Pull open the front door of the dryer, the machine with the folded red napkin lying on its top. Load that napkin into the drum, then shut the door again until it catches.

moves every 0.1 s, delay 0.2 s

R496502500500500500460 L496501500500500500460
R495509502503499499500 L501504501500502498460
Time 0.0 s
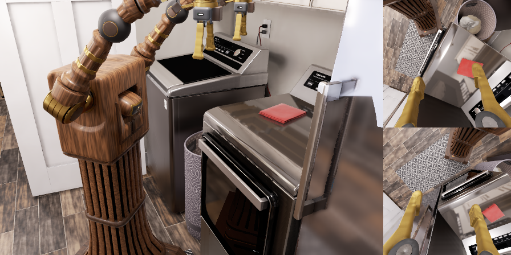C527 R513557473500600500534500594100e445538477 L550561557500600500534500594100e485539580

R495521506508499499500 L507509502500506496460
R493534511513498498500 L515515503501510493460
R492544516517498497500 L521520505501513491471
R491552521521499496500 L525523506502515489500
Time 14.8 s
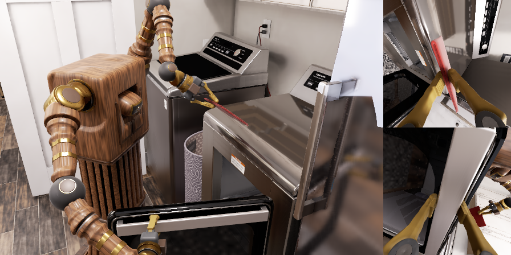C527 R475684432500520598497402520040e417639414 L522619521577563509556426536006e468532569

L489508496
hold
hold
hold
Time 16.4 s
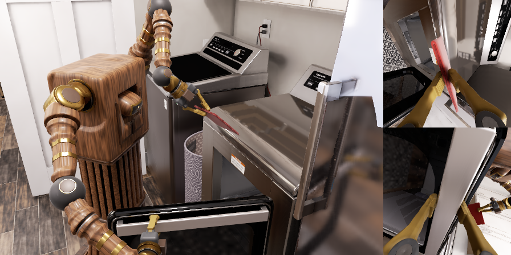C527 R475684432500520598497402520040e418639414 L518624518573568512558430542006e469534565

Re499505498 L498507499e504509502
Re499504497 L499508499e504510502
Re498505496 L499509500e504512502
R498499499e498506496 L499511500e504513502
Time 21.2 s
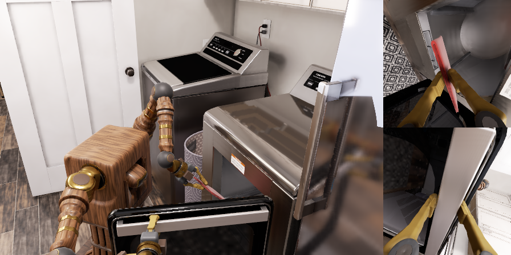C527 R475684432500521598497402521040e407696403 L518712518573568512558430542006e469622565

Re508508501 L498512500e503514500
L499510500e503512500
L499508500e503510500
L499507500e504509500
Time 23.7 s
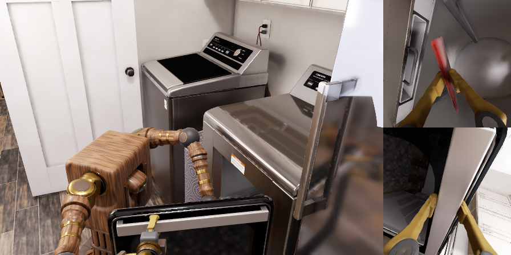C527 R475683432500521598497402521040e409700403 L561755527562560550516427567006e501674551

L541540530502486498500
L536536529502488499500
L529530526501491499500
L522524523501494499500
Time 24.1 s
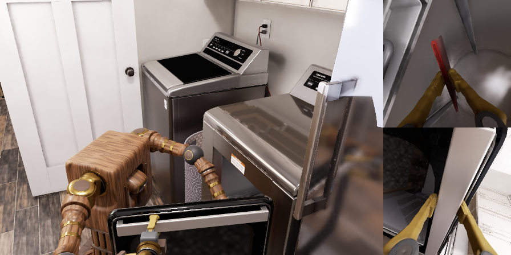C527 R475683432500521598497402521040e409700403 L575768535553558562503426567006e504696551

L516519519
L510515515
L505509511501499500500
hold
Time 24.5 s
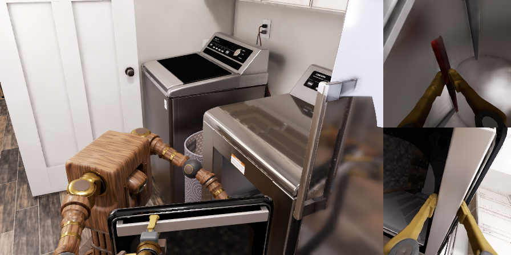C527 R475683432500521598497402521040e409700403 L582775542550557565499425567006e502712551

hold
hold
hold
hold
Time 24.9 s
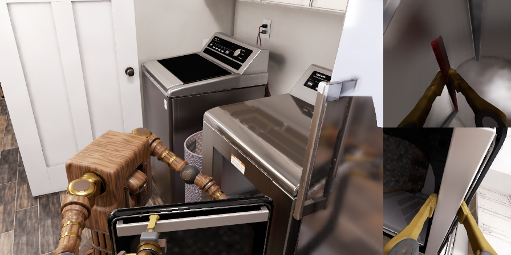C527 R475683432500521598497402521040e409700403 L583777543549557566499425566006e500718550

L497498502500500500540
L497498502500500500540
L497498501500500500540
L496498501500500499540e502498502
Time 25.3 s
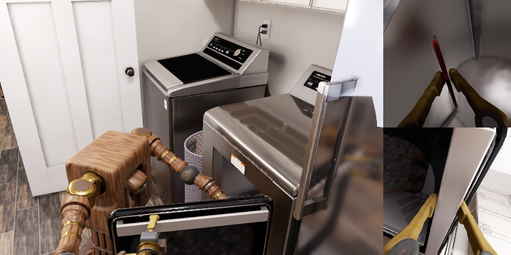C527 R475683432500521598497402521040e409700403 L583777543549557566499425566027e500718550

L496499502500500499533e503497503
hold
hold
hold
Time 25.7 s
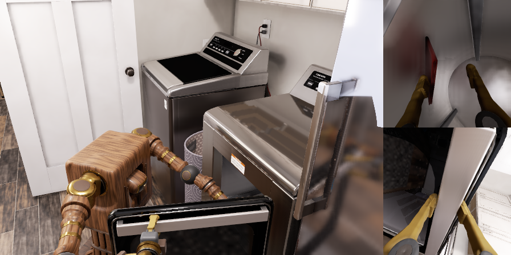C527 R475683432500521598497402521040e409700403 L583777543550557566498425566080e500717550

L496498501
L492496497499500501500
L487492492498500501500
L480485486498501501500
L474479482498504501500
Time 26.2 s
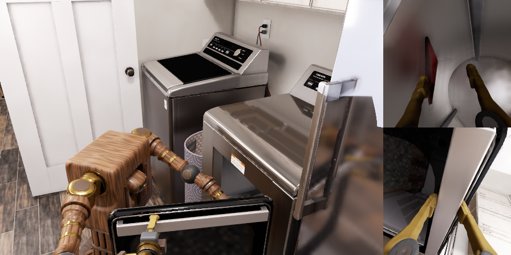C527 R475684432500521598497402521040e409700403 L582777542549557565499425566080e502714551

L470472479498507501500
L466467477498511500500
L462461475499515500500e496432502
L459456475499517501500e490431501
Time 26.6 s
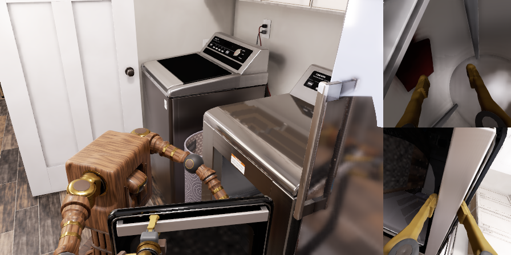C527 R475684432500521598497402521040e409700403 L575770536552559561503427568080e505695552

L457453476499518501500
L455451478498519502500
L453449480498518503500
L452448483497517504500
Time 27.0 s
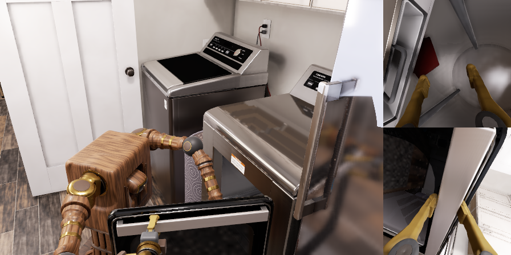C527 R475684432500521598497402521040e409701403 L563756529563560550516428567080e500672552

L451449487497515505500
L451451490497513505500
L455455494497510506500
L461462496498507506500
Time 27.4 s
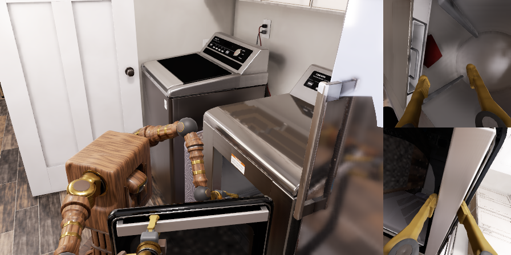C527 R475684432500521598497402521040e409701403 L548740524568564535531431565080e493652558

L473474498
hold
hold
hold
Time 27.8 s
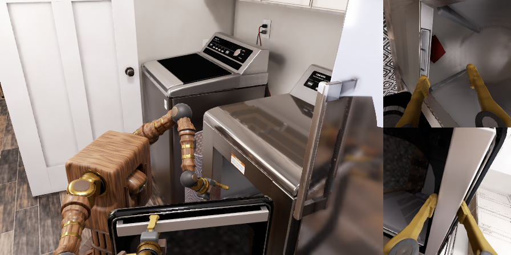C527 R475683432500521598497402521040e409701403 L537729523567568528540434564080e489643564

hold
R495500516500501501500e491497499 L494483502499501501500
R493500533500502501500e481492497 L488466504499503501500
R492500553500504502500e473489496 L483447507498504502500
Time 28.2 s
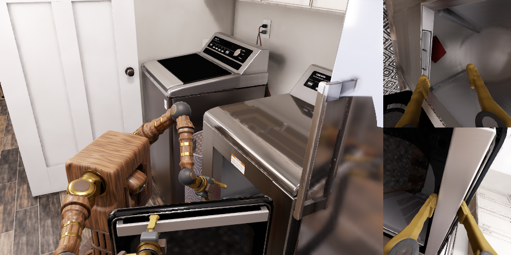C527 R475684432500521598497402521040e408700403 L536728522567569528540435564080e489642565

R493500564500506503500e474492498 L480438510498505502500
R497500570499508503500 L479432512498505503500
R501500573500511503500 L479430514499505503500
R506500573500513502500 L480430516499505502500
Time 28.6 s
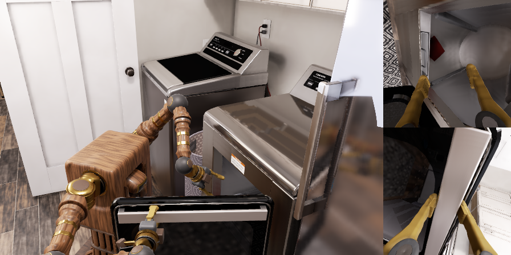C527 R473683448506521598500402521040e397697402 L531712525567571524544437564080e483632576

R510500572501515501500 L480430518499505502500
R515501571501517501500 L481431520499505502500e485488549
R519501569501518500500 L481431522499505502500e497498550
R522501564501518500500 L483432526499505502500e503504549
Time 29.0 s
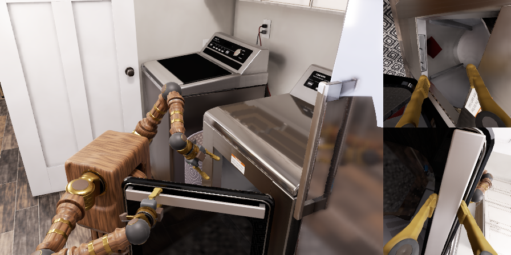C527 R475684472521521595505402521040e394696402 L525689530566573519550439562080e476625591

R523501558501516500500 L485433529498504502500
R523501549501514500500 L487435533499504501500
R522501541501512500500e537482504 L488436536499503500500
R520501534501511500500e534477506 L490440539499503500500
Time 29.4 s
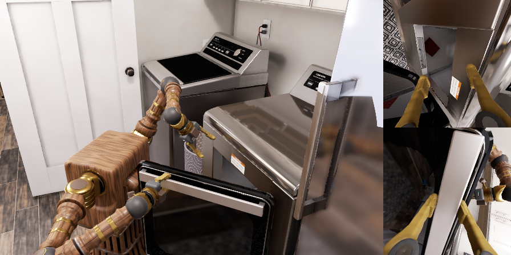C527 R482683493540522589510402519040e402693402 L519667538565575514554442560080e475626606

R518501529501509499500e531473508 L492445541499502500500
R517501525501508499500e528471509 L495454538499502500500
R515501521501507500500 L497464533
R514500518500506500500e523470511 L498478522499501499500
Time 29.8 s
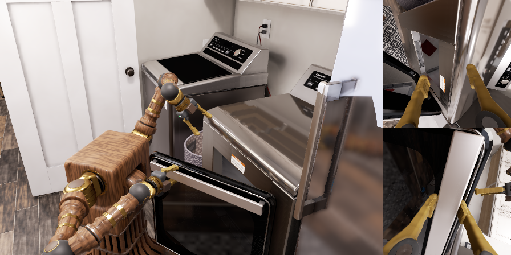C527 R488683505552521583512402517040e411685404 L516648551565575510557443559080e470626617

R513501516500505500500e523474512 L499489512
R513501516500505500500e526482511
R515501517500506500500
R519501521500508500500
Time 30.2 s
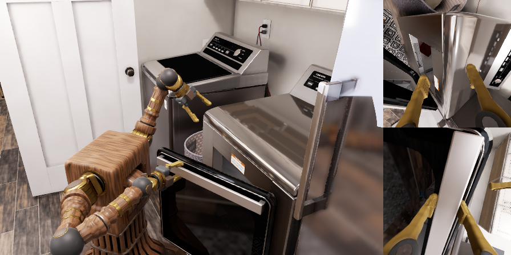C527 R493683511557521579513402516040e416677407 L516641558566575509557443559080e468627622

R525501526499510500500
R535501534499514500500
R544501540499517500500e582519544
R551501542500519500500e586528556
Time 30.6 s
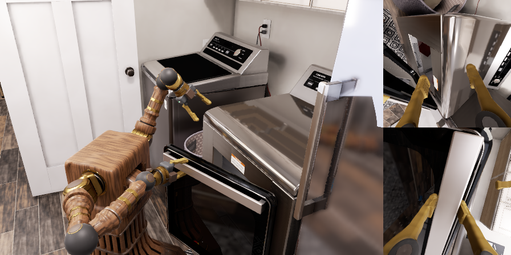C527 R499683519564521574515402515040e431680412 L516641558566575509557443559080e468626622

R554500540500519500500e581536564
R550500533500517500500e566534563
R544500526500515500500
R535500518500512500500
